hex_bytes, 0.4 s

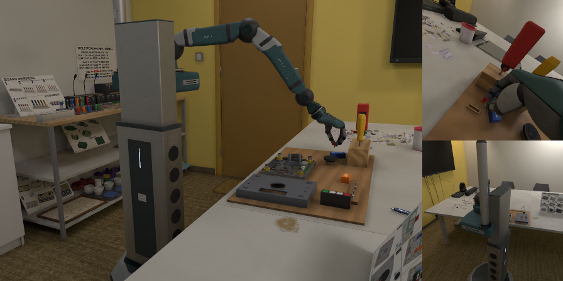R 520 349 1451, 15 97 18, 88 -5 -47, 0, tips 15 39 124, 24 54 125, 6 53 125. Base. Camera 416, 0 22 97, 100 1 0

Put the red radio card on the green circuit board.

71E86A6CB7E17F785BFFF800800800800800800800800800800800800
